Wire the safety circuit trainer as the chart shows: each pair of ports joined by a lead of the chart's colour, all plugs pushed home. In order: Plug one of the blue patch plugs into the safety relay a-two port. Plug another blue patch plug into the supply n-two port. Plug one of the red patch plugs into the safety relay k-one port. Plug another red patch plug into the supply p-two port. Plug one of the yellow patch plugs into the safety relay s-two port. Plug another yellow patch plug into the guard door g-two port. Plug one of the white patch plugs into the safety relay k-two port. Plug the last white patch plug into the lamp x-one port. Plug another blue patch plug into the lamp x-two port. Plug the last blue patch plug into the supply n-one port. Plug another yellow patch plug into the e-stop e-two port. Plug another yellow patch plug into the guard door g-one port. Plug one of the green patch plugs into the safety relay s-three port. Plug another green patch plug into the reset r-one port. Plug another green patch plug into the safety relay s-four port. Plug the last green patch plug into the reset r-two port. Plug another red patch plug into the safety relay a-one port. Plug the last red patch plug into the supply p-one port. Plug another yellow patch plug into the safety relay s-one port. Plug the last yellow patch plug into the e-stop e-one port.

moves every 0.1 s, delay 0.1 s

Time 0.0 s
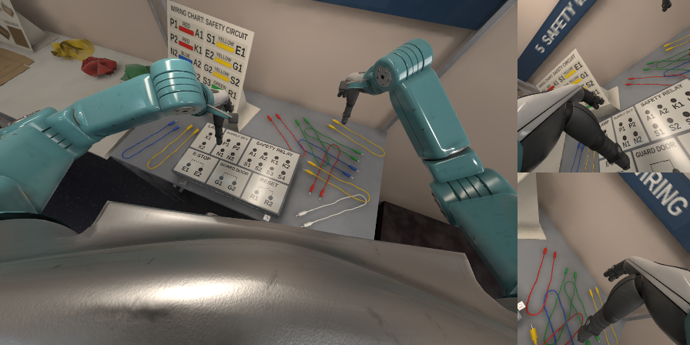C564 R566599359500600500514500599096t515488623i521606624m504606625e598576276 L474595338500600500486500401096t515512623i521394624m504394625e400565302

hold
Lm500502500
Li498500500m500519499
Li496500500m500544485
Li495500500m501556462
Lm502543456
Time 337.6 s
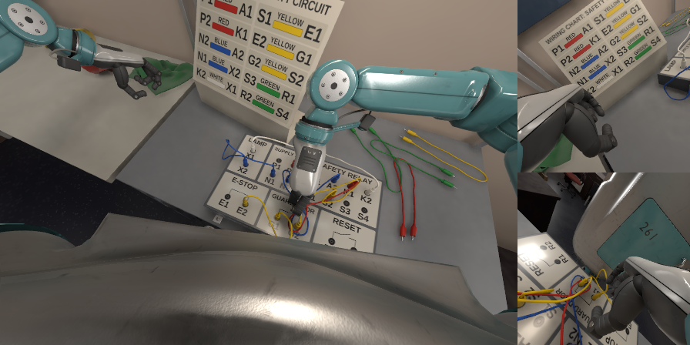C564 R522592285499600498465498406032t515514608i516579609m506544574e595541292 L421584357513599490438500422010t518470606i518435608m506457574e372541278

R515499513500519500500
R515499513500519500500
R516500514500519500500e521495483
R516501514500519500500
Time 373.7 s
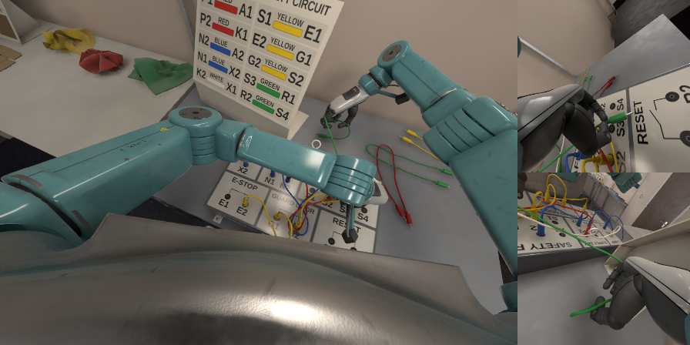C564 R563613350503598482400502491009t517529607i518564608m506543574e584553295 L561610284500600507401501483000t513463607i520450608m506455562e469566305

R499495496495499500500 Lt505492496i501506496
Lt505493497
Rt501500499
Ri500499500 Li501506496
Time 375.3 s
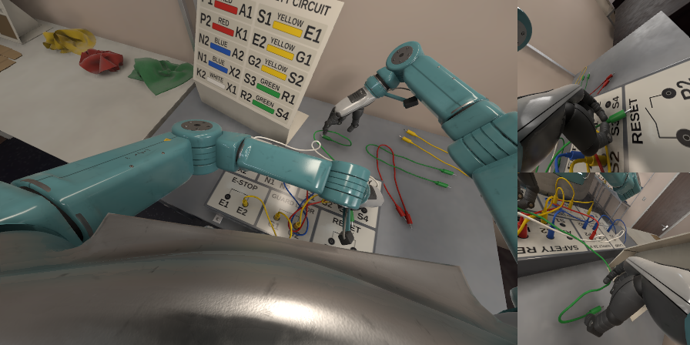C564 R565612346503599489401501490046t515504623i515588625m507543574e595556289 L561615283500600507401501483000t514464608i519450608m506455562e468571302

R500499500 L499504500
R501496500502500500500i500501500e507496498 L500503500
R501490499505500500500t499500500
R504483497508500501500
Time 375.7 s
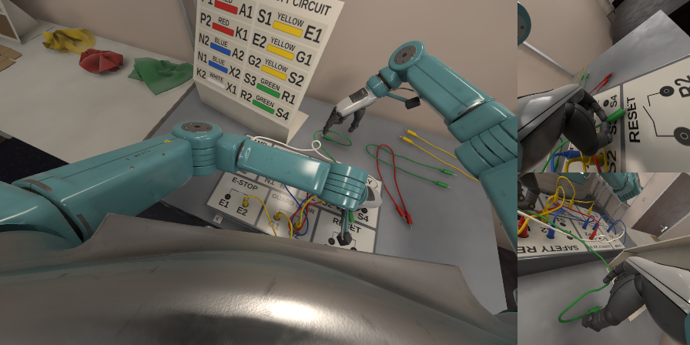C564 R565610346502600492401502490048t517503625i515590626m507543574e597555288 L561616283500600507401501483000t514464608i519450608m506455562e468572302

R507478494511500502500
R510477492513500502500
R511477491513500502500
R512478490513500502500 L500501500
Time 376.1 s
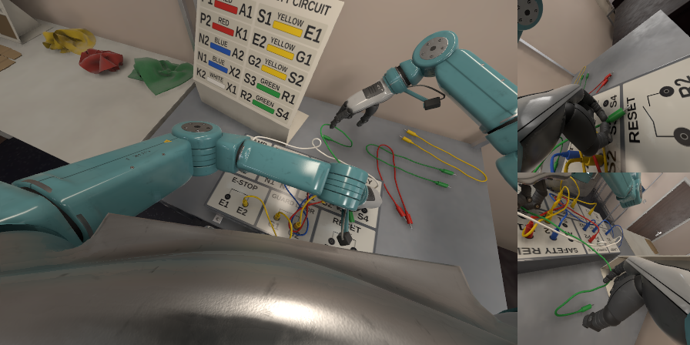C564 R568601344500600509401501490048t516503625i515591625m507543574e608553280 L561616283500600507401501483000t514464608i519450608m506455562e468572302

R513479489512500501500
R515480488512500501500
R514482488512499502500
R511486491510499502500
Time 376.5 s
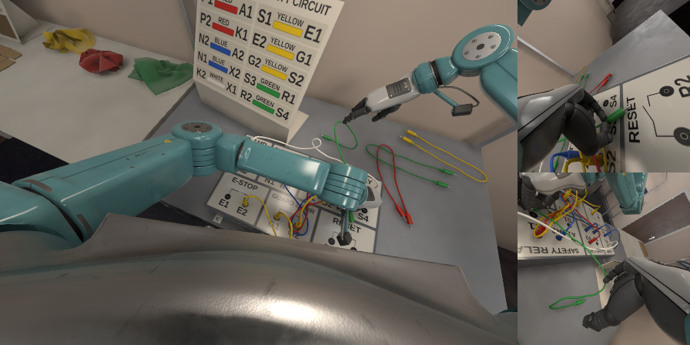C564 R574592340499596528400502490048t516503625i515591625m507543574e619551268 L561616283500600507401501483000t514464608i519450608m506455562e468572302

R508491494506500501500
R504496497503500500500
hold
R501500500
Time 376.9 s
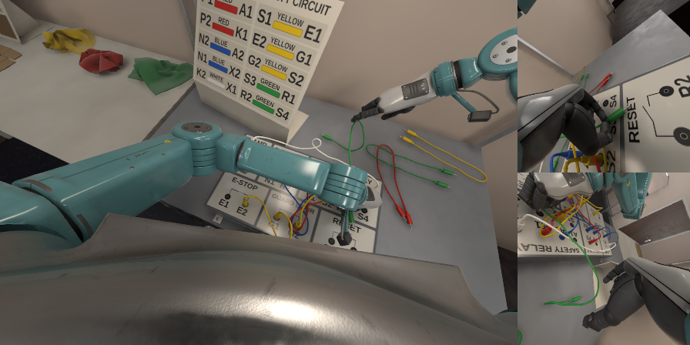C564 R576589338498593536401502490048t516503625i515591625m507543574e624550261 L561616283500600507401501483000t515464608i519450608m506455562e468572302

Re501496500
hold
hold
hold
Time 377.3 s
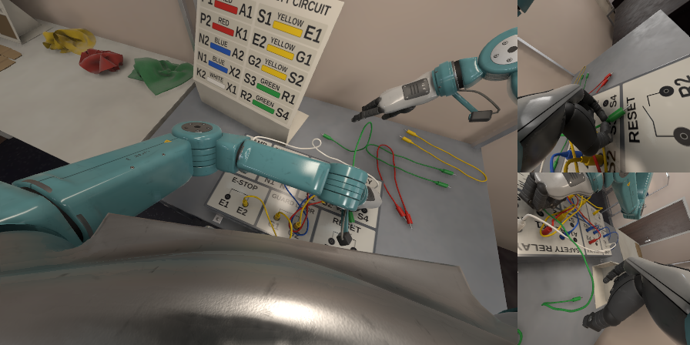C564 R577589338498593536401502490048t516503625i515591625m507543574e624549261 L561616283500600507401501483000t515464608i519450608m506455562e468572302

hold
hold
hold
hold
R507496496t500500499i500497496 Lt503492496i501505497m500500501
